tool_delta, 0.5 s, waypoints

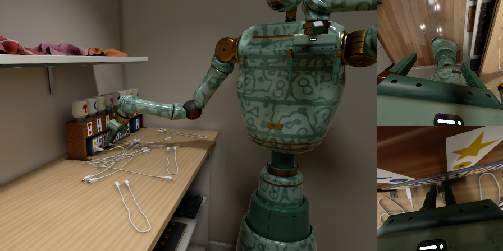R -364 373 1280, -50 86 12, 24 1 97, 19. L 355 54 846, 0 100 0, -83 0 56, 110. Base. Camera 412, 0 22 97, 100 0 0

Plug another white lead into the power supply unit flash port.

R500501481500500500501 L500500500 B500500500
